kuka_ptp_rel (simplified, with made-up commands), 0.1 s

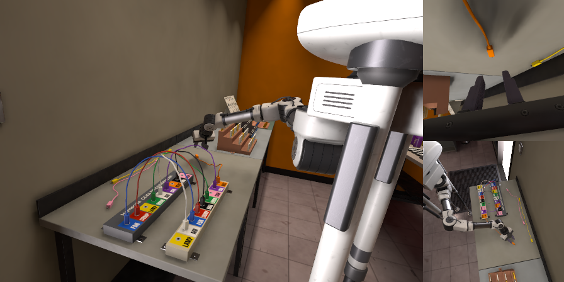R joints 54 101 -109 87 58 -50 -109, 939 -188 85, 65 -26 -71, 33 94 -4, 32. Torso joints 662. Base. Camera 21 561 449, 71 -65 -27, -66 -75 8

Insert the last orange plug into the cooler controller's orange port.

PTP_REL {A1 0.05, A2 -1.31, A3 -0.38, A4 -0.20, A5 -3.38, A6 0.80, A7 1.84}
